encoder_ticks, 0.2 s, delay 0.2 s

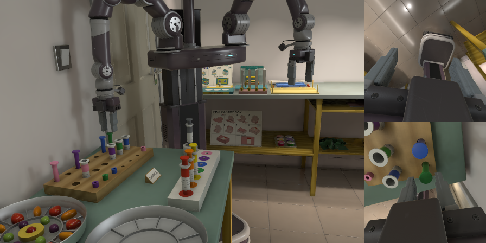R joints 81 41 40 96 -1 4 -28, 112 -502 114, 0 1 -100, -79 -61 0, 35. L joints 2 29 24 101 0 27 -2, 435 203 251, 0 0 -100, 0 -100 0, 94. Torso joints 871. Base. Camera 1252 -848 450, -83 49 -27, 52 85 -5
2965,2509,2506,3136,2041,2092,1733,35,2075,2374,2323,3194,2049,2350,2020,94,871,0,0,2048

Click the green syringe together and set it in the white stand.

2966,2535,2514,3109,2012,2085,1762,35,2075,2374,2323,3194,2048,2350,2021,94,871,0,0,2048
